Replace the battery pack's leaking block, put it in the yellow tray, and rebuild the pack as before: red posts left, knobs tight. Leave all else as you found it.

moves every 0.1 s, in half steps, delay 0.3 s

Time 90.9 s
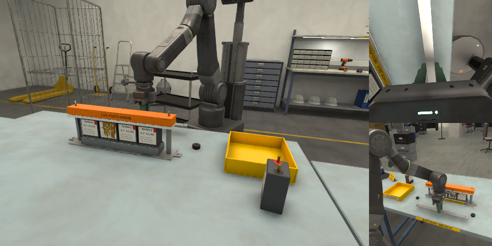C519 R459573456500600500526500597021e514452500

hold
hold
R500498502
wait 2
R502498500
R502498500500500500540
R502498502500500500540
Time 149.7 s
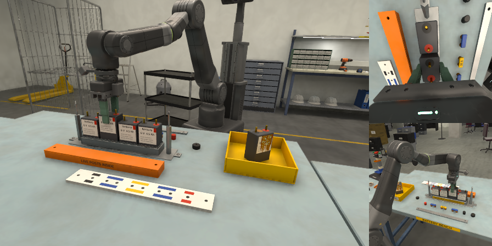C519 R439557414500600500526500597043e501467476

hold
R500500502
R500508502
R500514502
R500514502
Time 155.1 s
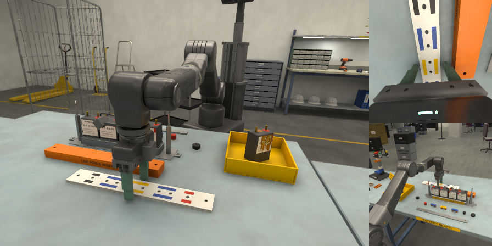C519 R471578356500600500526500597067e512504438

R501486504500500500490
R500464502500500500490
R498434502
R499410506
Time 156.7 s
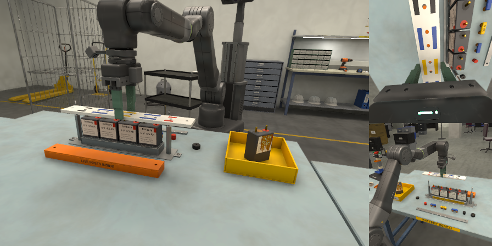C519 R460541382500600499526501597051e510474462

R471496577
R481516549
R491522524
R497512509
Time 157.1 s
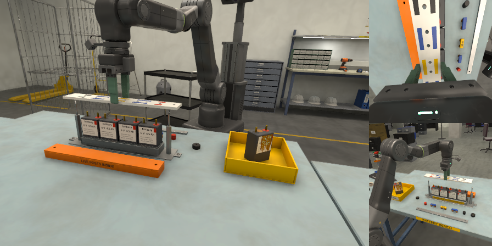C519 R450536405500600499526501597051e508464476

hold
hold
hold
hold
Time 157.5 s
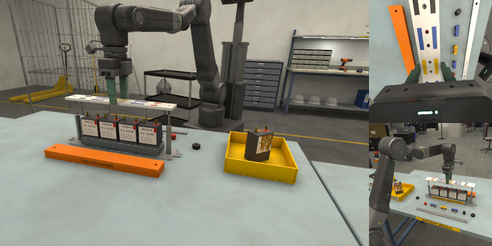C519 R447540412500600500526500597051e508462480

R502498500
hold
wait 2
R500500502
R500504502
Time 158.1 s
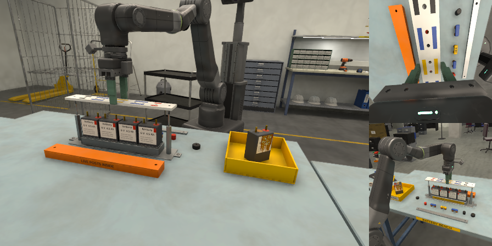C519 R447540412500600500526500597051e508462480

R500506502
R500508502
R500510502
R500510502
R500508502
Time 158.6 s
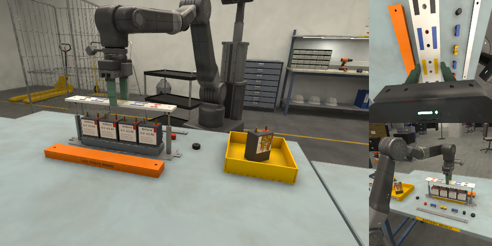C519 R447541412500600500526500597051e508462479

R500508502
R502508502
R502510502
R502510502
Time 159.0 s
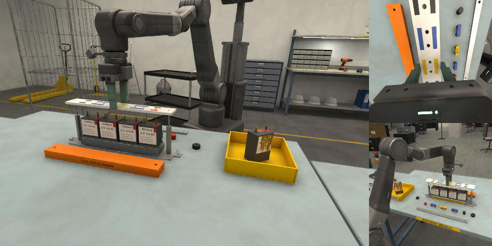C519 R447543412500600500526500597051e507463479

R500510502
R500508502
R500508502
R500508502
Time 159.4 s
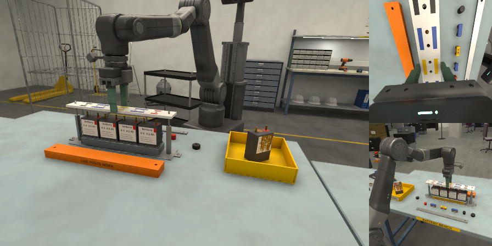C519 R447546412500600500526500597051e507463479

R500508502
R502508502
R502510502
R502510502
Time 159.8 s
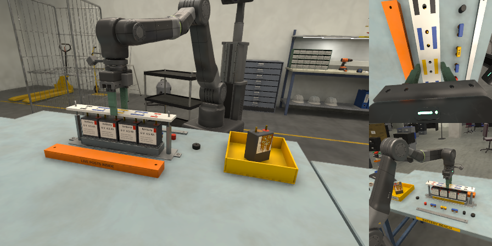C519 R447549412500600500526500597051e507464478

R500510502
R500508502
R500508502
R500508502
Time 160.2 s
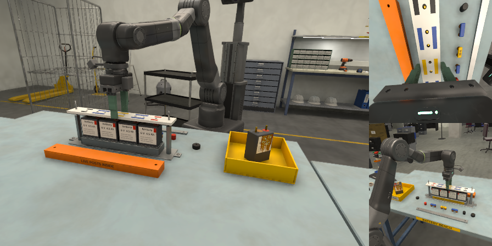C519 R447551412500600500526500597051e506464477

R502510502
R502506502
hold
hold
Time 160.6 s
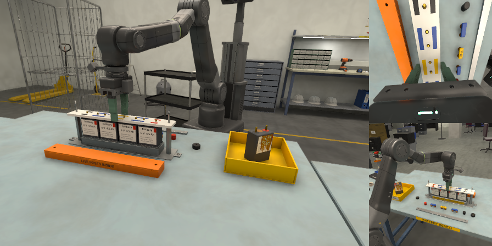C519 R447553412500600500526500597051e506464477

R500500502500500500514
hold
hold
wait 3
R502488502
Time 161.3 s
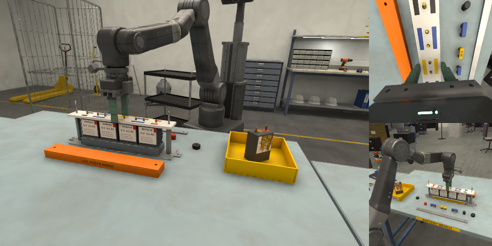C519 R447554412500600500526500597053e506465477

R505466505
R518452515
R546456538
R569472558
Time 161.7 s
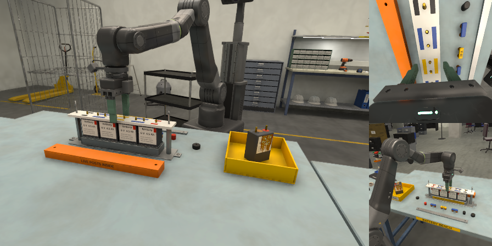C519 R447553412500600500526500597065e506465477

R579494569
R579518567
R574542560
R560564550
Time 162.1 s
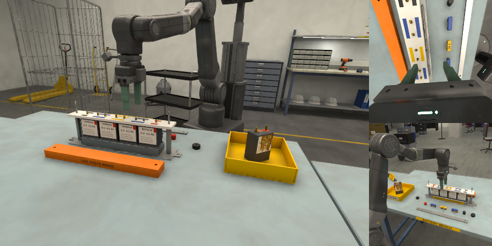C519 R458545421500600500526500597065e513457486

R541582534
R523586521
R510572511
R503548504
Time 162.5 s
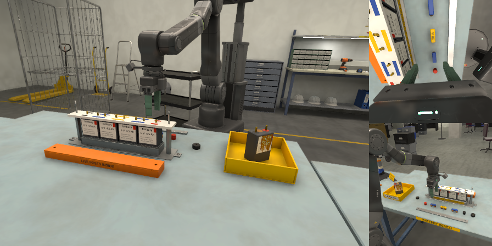C519 R471554432500600500526500597065e522451496

R500522502
hold
hold
hold
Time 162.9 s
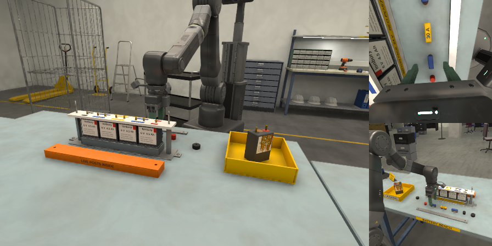C519 R474570435500600500526500597065e520453491

R500514502500500500465
R500528502
R500532502
R502526502
R502514502
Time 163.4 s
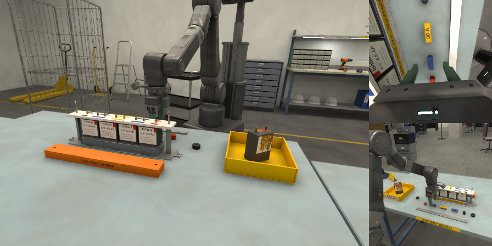C519 R474571435500600500526500597065e519454490

hold
hold
hold
hold
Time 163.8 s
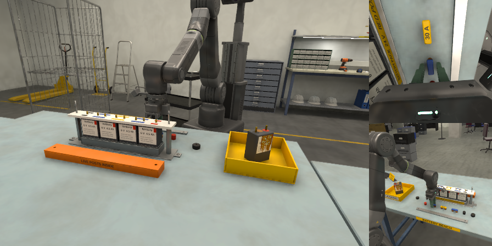C519 R474577435500600500526500597030e518456487

R500500502500500500470
hold
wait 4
R500486502
R500466502
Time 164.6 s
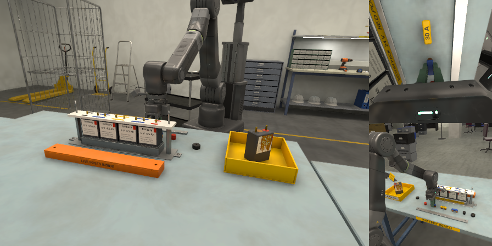C519 R474577435500600500526500597014e518456487

R500442498
R499422494
R493412483
R487414470
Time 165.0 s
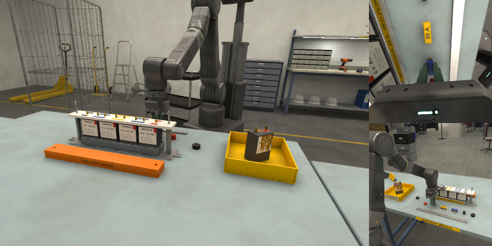C519 R474573435500600500526500597013e518455489

R481426450
R476444433
R472460421
R470472420
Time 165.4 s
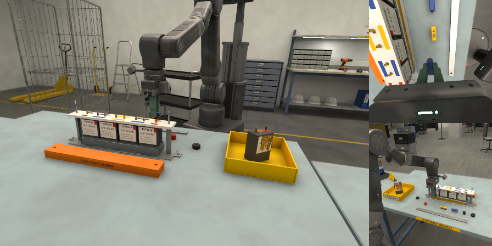C519 R473556431500600500526500597013e521452495

R474484431
R481498452
R490504473
R497504490
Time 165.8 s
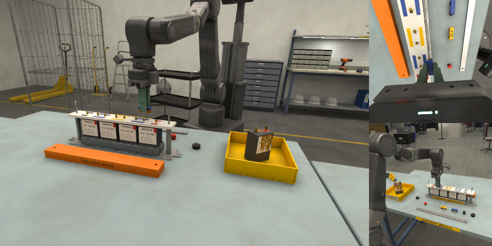C519 R466546412500600501526499597013e517457485

hold
hold
hold
hold
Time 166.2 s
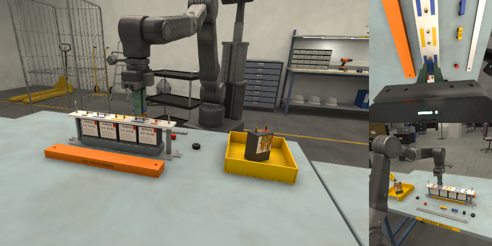C519 R464547407500600500526500597013e515460479

R500504502
R500510502
R500514502
R500514502
R500512502
